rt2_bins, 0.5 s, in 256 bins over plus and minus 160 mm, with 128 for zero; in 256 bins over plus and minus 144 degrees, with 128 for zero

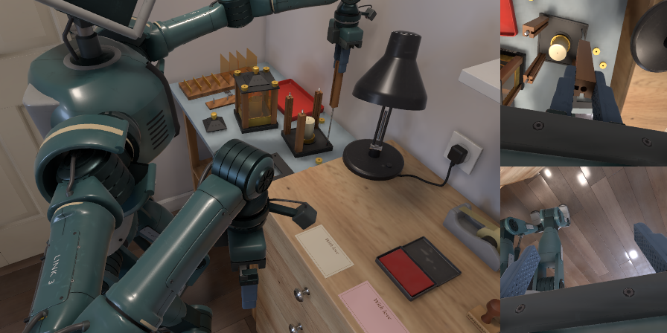R 269 -349 1076, 0 -1 -100, 0 -100 1, 110. L 618 277 1083, 1 -3 -100, 17 -99 3, 19. Base. Camera 236 -692 1597, 9 74 -67, 99 -13 0

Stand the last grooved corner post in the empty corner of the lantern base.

0 128 128 128 128 128 128 0 128 128 124 128 128 128 233 128 128 128
